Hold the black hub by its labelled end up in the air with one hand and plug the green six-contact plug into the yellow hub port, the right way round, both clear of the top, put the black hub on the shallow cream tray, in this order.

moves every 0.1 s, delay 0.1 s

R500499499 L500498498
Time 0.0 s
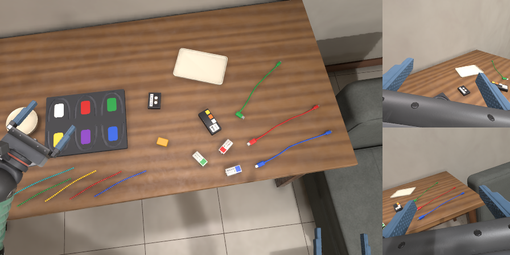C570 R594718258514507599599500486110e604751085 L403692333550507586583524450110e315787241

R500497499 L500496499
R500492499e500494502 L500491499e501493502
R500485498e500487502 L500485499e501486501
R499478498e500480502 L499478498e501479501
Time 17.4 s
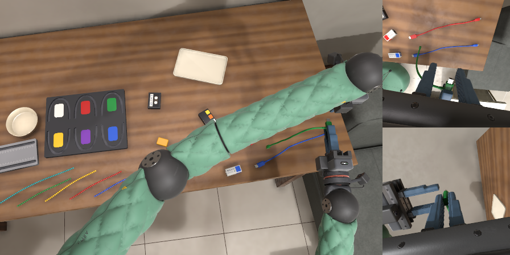C570 R592707328502500600500600500009e569747155 L586703341497600506600503503034e475677287

L451519531515490504500e460508524
L452519527515490504500e463504522
L451522524515490504500e461504520
L452526518515490504503e463505517
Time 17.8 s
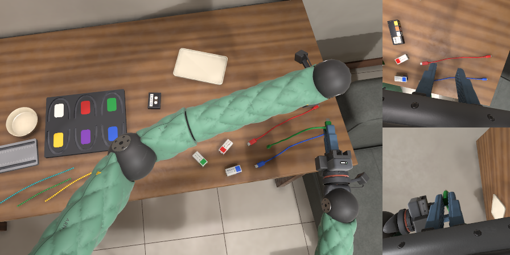C570 R592707328503500600500600500009e569747155 L569710352491597524599505516034e456682299

R499498499 L453530512514490504500e465503515
L454535505513491504511e467506512
L459534500512492504500e473503509
L461537494512492504507e476505506
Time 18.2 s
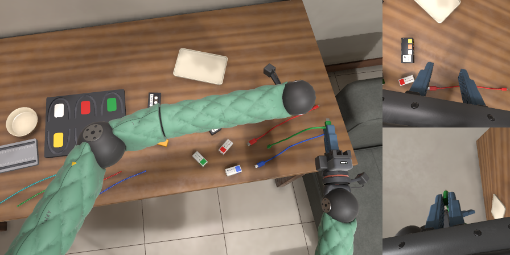C570 R592707328502500600500600500009e569747155 L548725358480588543595505532045e436684307

L462539490511492504500e480504505
L463541486510493503507e483507503
L465540485510493503500e487504502
L466540483510493503507e491504501
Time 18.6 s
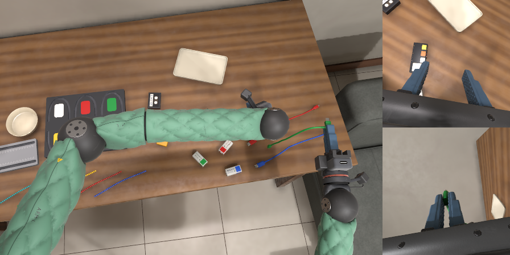C570 R592707328502500600500600500009e569747155 L533742355471579554590503543059e423684311

L466540483510493503500e495502501
L470536485508494503504e499502500
L476527488506495502500e503501499
L485516491504497501500e506503498
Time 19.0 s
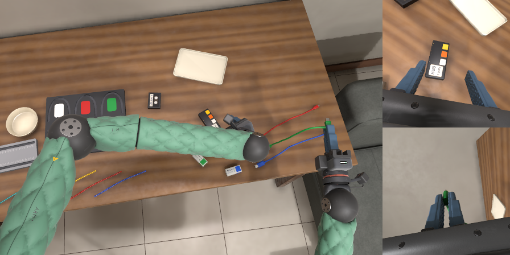C570 R592707328502500600500600500009e569747155 L520758349464570561586501551070e418684312

Re499498506 L493506495e508502498
hold
hold
R499497499 L500498499
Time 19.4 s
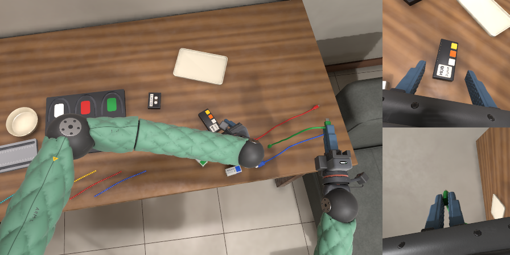C570 R592707328502500600500600500009e568747155 L517761348462568562585500552070e417683313

hold
hold
hold
hold
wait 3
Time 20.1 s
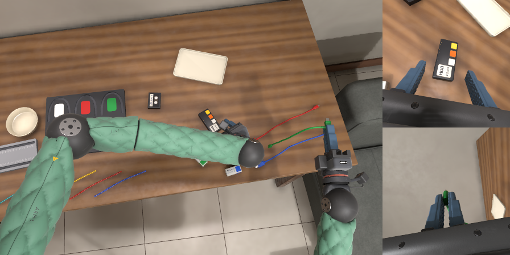C570 R592707328503500600500600500009e568747155 L517761348462568562585500552070e417683313

hold
hold
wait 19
L500499499500500501495
L498503502
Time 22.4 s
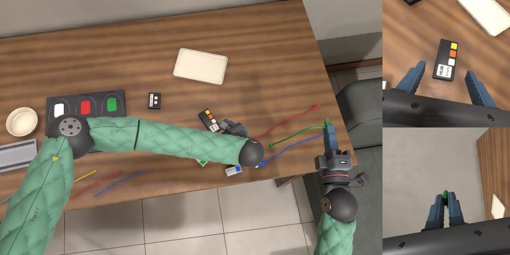C570 R592707328503500600500600500009e568747155 L517761348462568562585500552070e417683313

L496509505500500500488
L493515508
L494518509501500500500
L496516505
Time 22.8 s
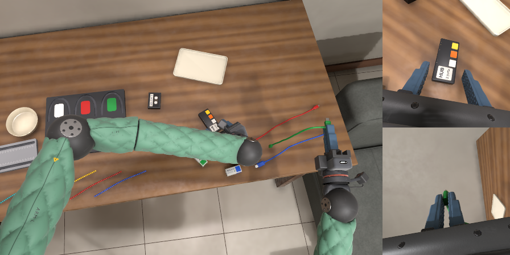C570 R592707328502500600500600500009e568747155 L515765350462568562585500552058e416685313

L499512500
L500506499
L500502499
hold
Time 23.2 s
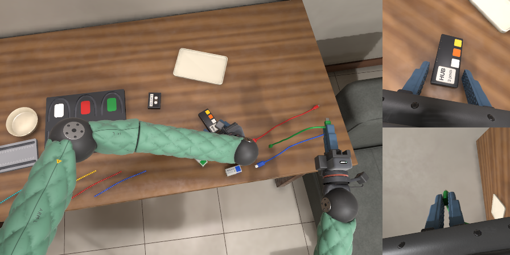C570 R592707328502500600500600500009e568747155 L514771352461568563585500552058e417688312

R499498498
L500498498500500500460
L500498498500500500460
L500498499500500500460
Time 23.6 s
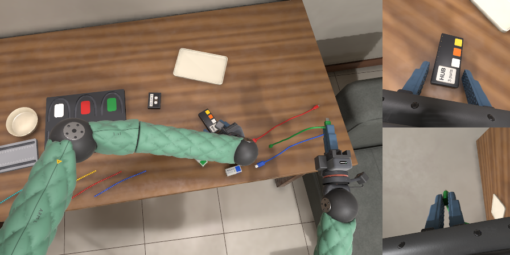C570 R592707328502500600500600500009e568747155 L514772352462568563585500552052e417688312

L500498499500500500460
L500498499500500500490
L500498498500500500490
L500498498500500500490
hold
L500498499
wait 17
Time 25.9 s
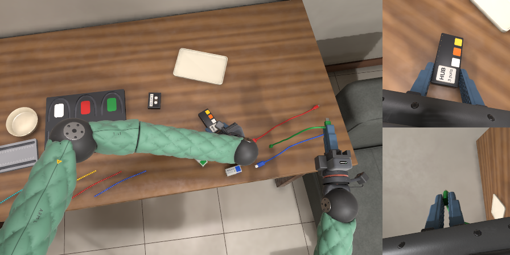C570 R592707328502500600500600500009e568747155 L514772352462568563585500552044e417688312

hold
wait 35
R496497500500499500500 L501487499500504500500
R492496502500498500500 L503474500501509500500
R487495504500496499500 L504457502501513499500
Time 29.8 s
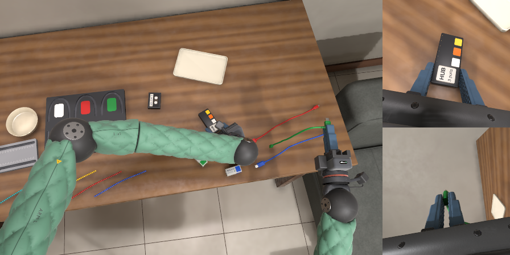C570 R592707328502500600500600500009e568747155 L515771352463568563586500550044e416687312

R484495506499495499500 L505448501501517499500
R482495507499494499500 L506442502501519499500e482468508
R482495507500494499500 L507442501501519499500e482467507
R482496507500494499500 L508442501501519499500
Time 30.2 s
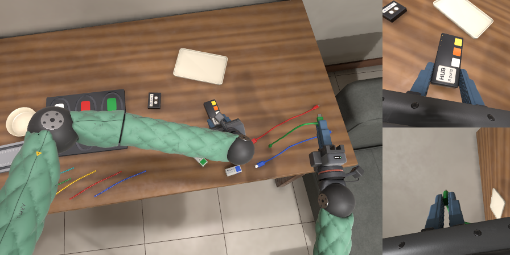C570 R587706331497501600501600499009e571743157 L516754353476568570594499533044e407676316

R482496507500494498500 L508445501501519499500
R482494507500494498500 L508450502501519499500
R481495507499494499500 L508456502501520499500e483482501
R481495507499494499500e502485513 L509464501501519499500e484484501
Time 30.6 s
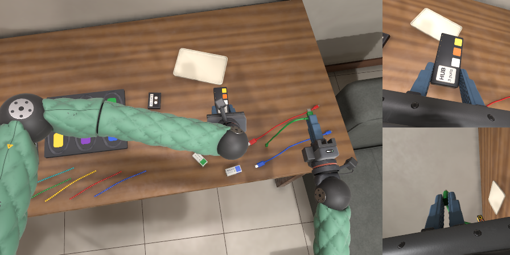C570 R579705335488501599503600499009e575738159 L520729354500567574600497503044e396663318

R481495507500494498500e500489514 L511466501502520498500e485486500
R482498506500494498500 L511474501502520498500e486492500
R483493507500494499500 L512475503501520498500
R482496507499494499500 L512481502501519499500
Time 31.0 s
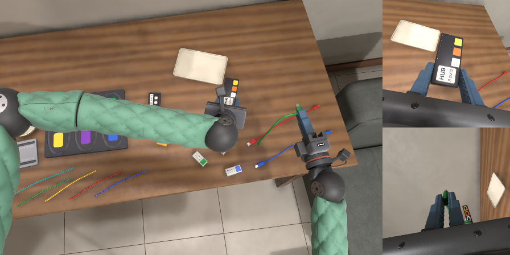C570 R572703339480502598506600499009e577734162 L524717355522565573597495475044e387656318

R483494507499494499500 L512483502501519499500
R486495506500494498500 L512488501501519499500
R486497505500494498500 L512489501501520498500
R488497505500494499500 L512491501501520498500
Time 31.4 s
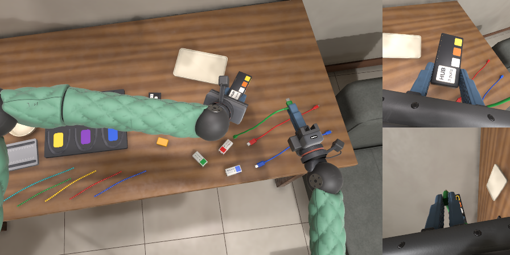C570 R565702343471504596508600499009e576732167 L529711356541564565586495450044e381654318

R491497505499494499500e488494518 L513493502501520499500e498497500
R493498506499494498500e488493518 L513494502501520499500e502495500
R494498506500494498500e487494519 L513493501501519499500e503495500
R494499505500495499500 L511494501501519499500e503495500
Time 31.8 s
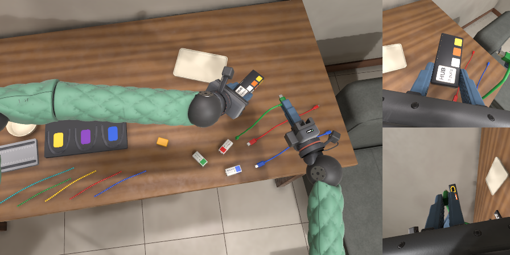C570 R561702345464505593509600498009e573730171 L534709357557563553571494430044e377652317

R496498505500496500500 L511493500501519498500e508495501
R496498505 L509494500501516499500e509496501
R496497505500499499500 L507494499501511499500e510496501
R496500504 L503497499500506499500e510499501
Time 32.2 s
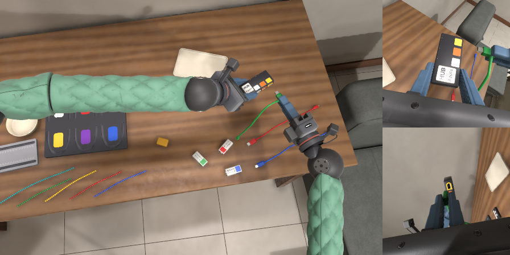C570 R559702349458505591511599499009e570728176 L539706358571561535548494412043e376649317

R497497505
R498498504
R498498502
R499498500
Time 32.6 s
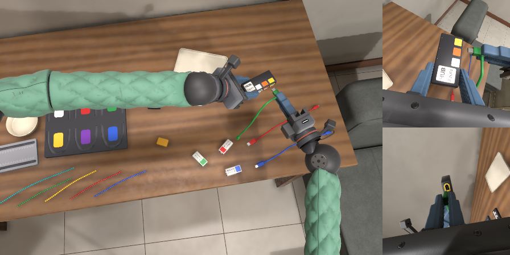C570 R558703351458506590512599499009e569728178 L540706359574560531543494410043e377648317

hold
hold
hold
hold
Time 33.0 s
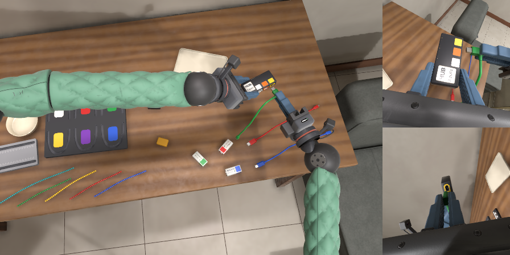C570 R557703352458506590512599499009e569728179 L540706359573560531543494410043e377648317

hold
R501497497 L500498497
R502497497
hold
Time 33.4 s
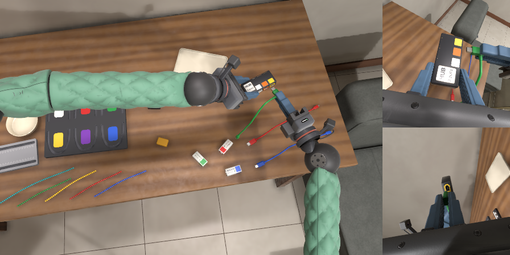C570 R558703352458506590512599499009e569728179 L540706359573560531543494410043e377648317

hold
hold
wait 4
R500499501502503501500
R500501503504505502500
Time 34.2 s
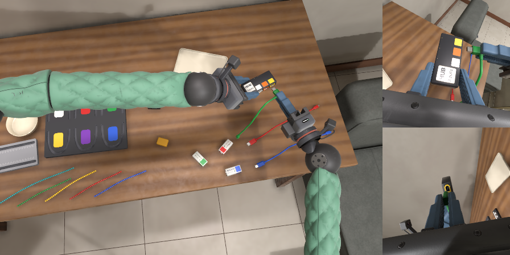C570 R558703352458506590512599499009e569728178 L540706358573560531543494410043e377648317

R500501504503504502500
R500499502
R500497500500501500500
hold
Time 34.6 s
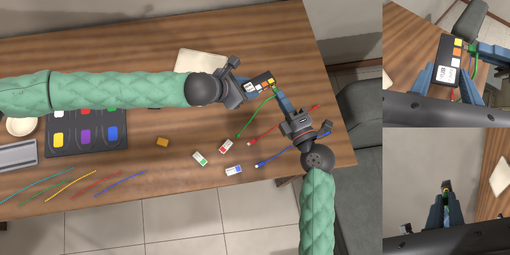C570 R558704354462502592510600502009e566730179 L540706359573560531543494410043e377648317

L501498497
hold
hold
hold
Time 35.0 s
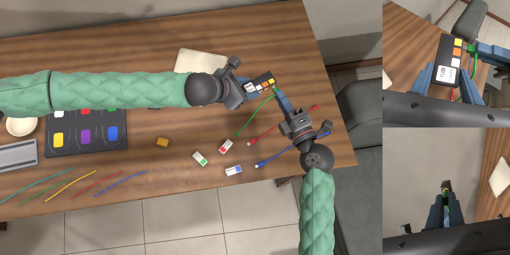C570 R558704354462502593510599502009e566730179 L540706358573560531543494410043e377648317

hold
hold
hold
hold
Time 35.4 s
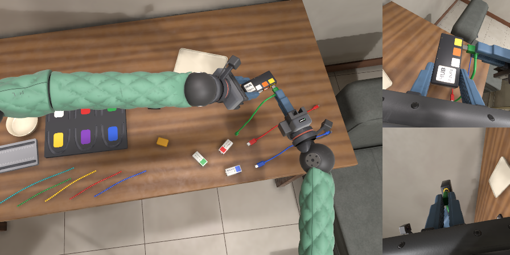C570 R558704354462502593510599502009e566730179 L540706358573560531543494410043e377648317

hold
hold
hold
hold
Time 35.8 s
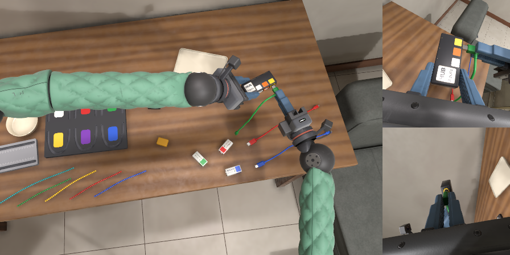C570 R558704354462502593510600502009e566730179 L540706358573560531543494410043e377648317

hold
hold
hold
hold
hold
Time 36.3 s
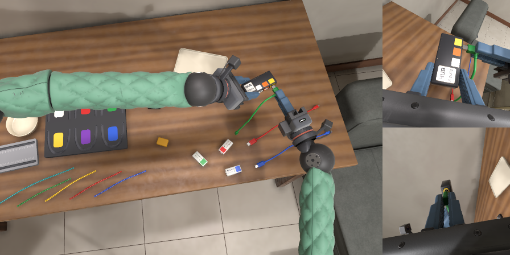C570 R558704354462502593510600502009e566730179 L540706358573560531543494410043e377648317

R501498499
hold
R500497499
R499497500
R499497501
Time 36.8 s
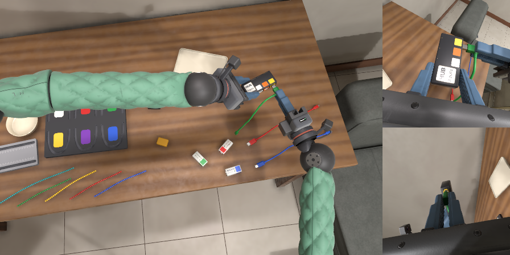C570 R558704354462502593510600502009e566730179 L540706358573560531543494410043e377648317

R499498501 L500498497501501500500
R498498501
R498498502500501500500 L501499495500502500500
R498498502 L501498494
